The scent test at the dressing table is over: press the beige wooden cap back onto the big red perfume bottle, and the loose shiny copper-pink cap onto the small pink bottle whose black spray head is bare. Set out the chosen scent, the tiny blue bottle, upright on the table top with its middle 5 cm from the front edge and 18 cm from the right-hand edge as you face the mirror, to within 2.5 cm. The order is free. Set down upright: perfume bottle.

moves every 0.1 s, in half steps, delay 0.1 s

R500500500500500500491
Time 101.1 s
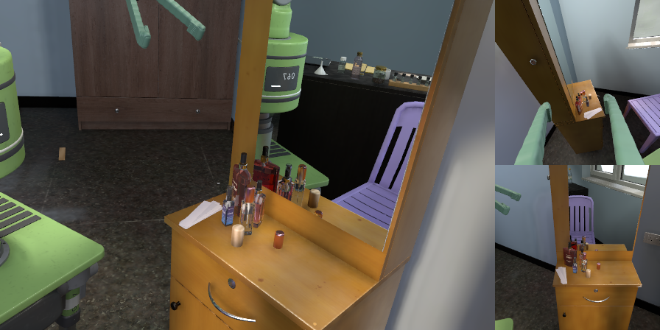C526 R462551521560553440427507433140e373433523

R504510487503502500500
R510524470508506500475
R520540449518512498500
R526556431530516498460
R529566416540522497462
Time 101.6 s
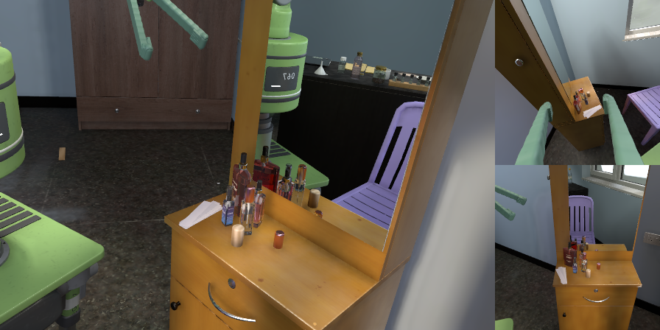C526 R465559511556560442421516441127e378432518

R531570412547526495460
R529568416551530494463
R528564421552532493460
R525560426551534494467
R525558429549536493462
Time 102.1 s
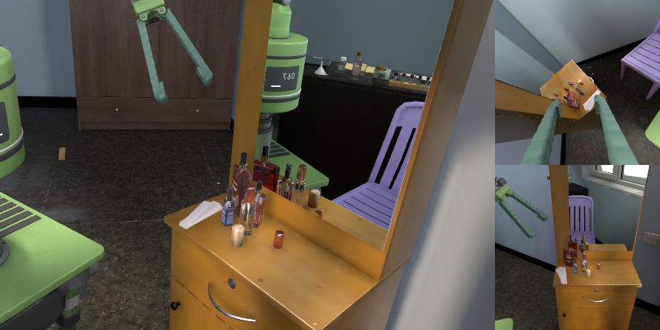C526 R473577488546580461411541479082e386431500

R525556432549536493500
R524554433548536494469
R522552435547538495500
R524552436547538495500
R527552436547538495500
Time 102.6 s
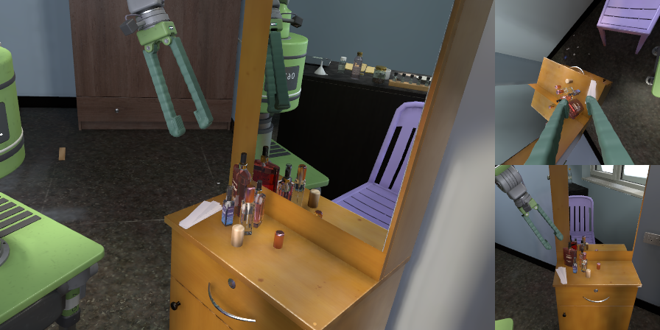C526 R480593470540590485415543531042e397435481

R531552435547538495500
R538554436548538497500
R545558438548536497500
R555560439548534497500
R566562442547530495500
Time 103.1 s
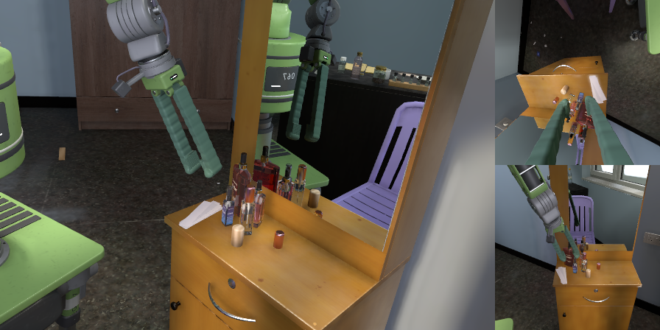C526 R490609453542590512435520573042e411450457

R566560450540524494500
R559552460531518494500
R549538473521512493500
R535526481513508493500
R523514489507504496500
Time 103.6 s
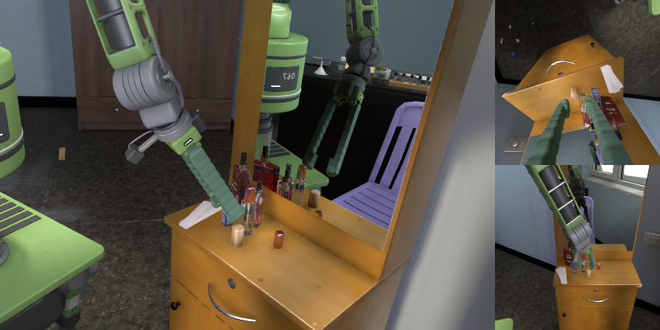C526 R503622442548583530447500585042e420470440

hold
R504500499
hold
hold
R501504501
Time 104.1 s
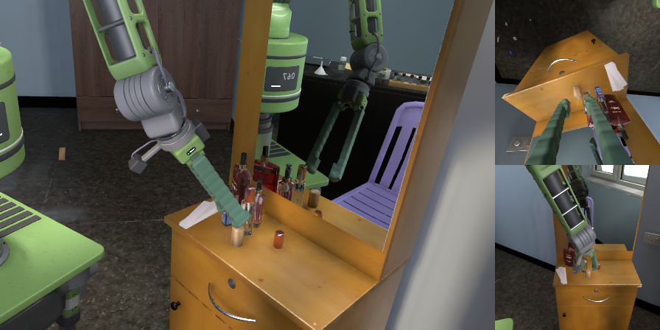C526 R505623442549582530448500585042e420472439

R503518503
R506534506
R509546508
R509550508
R507544504
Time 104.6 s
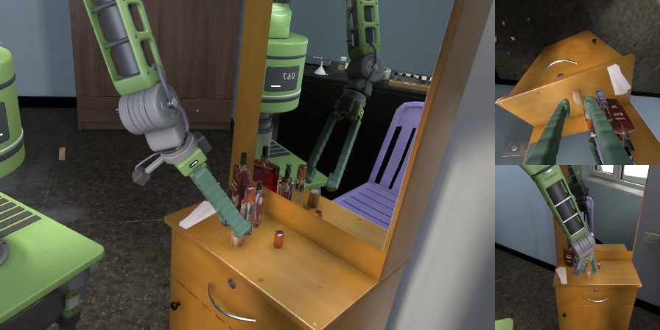C526 R506632443549582530447500585042e424480439

R506534503
R504524501
R504516501499502499460
R501512501500502500460
R500506500500500500460
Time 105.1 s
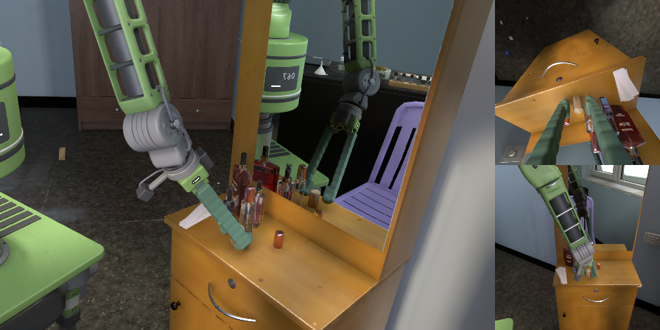C526 R508638444549582530448500586042e426485438

R500502500
hold
R500500500500500500464
hold
hold
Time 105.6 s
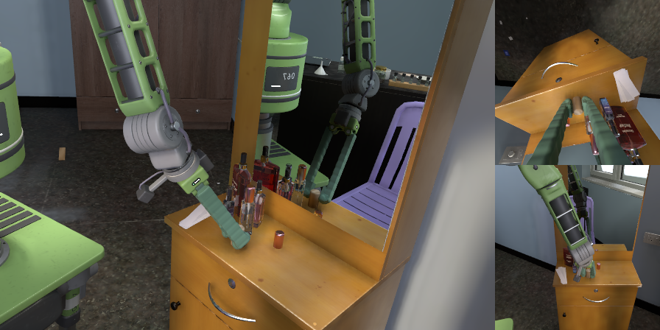C526 R508639444549582530448500585025e426486438

hold
R500478500
R500452500
R499426501
R501412501
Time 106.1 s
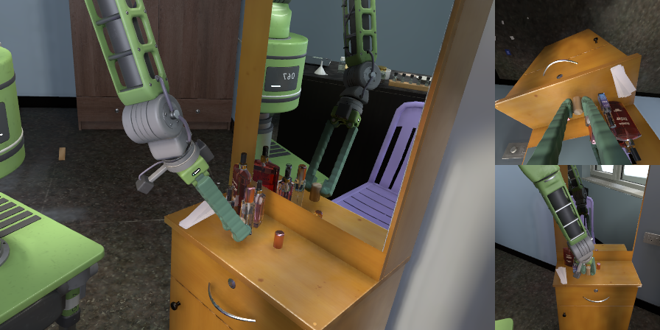C526 R508629444549582530448501585024e424478440

R500404503501502499500
R497404509503506497500
R494408523506508497500
R492418540506508497500
R490438561507508499500
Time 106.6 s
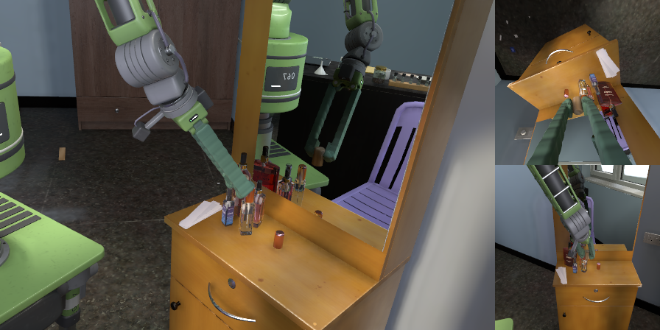C526 R507604449553580528453500588024e414458447

R488458578511506500500
R491474589511504500500
R498480591510502501500
R506484582507500501500
R512490568506498500500
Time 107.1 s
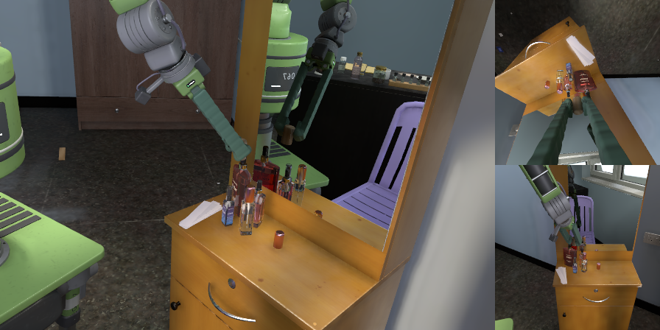C526 R506596471554578532457493590024e411450459

R512494548504496499500
R509496531
R506498514
R503500506501500499500
hold
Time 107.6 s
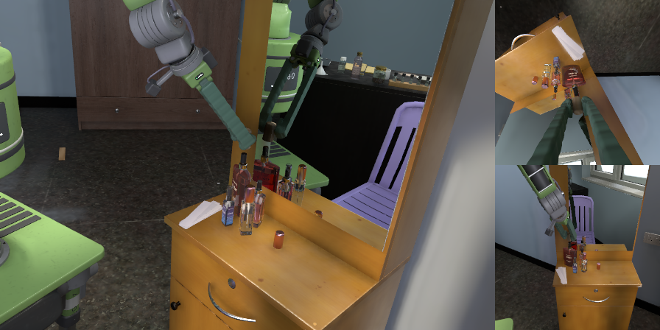C526 R508595479554577534456491589024e412450462

hold
hold
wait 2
R500506500
R500514500
R501518501
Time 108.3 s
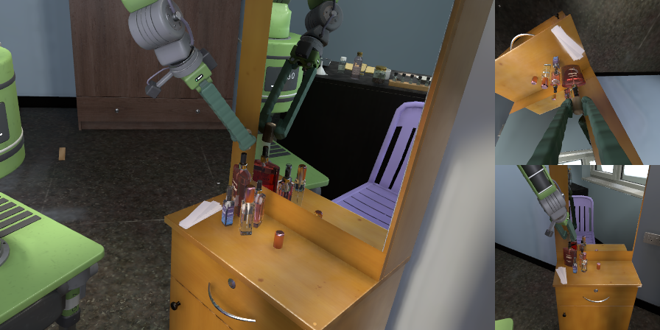C526 R508597479554577535455491589024e413451462

R501520501
R500524500
R500528500
R500528500
R500524497
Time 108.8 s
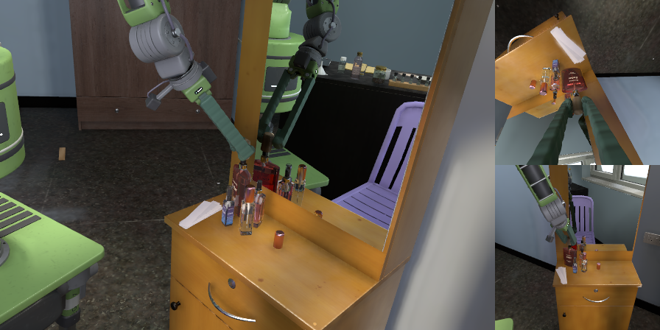C526 R508603479554576535456491589024e417456461

R499518499
R500512500
R501508501497500500500
R501506501496500501500
R500506503490500504500
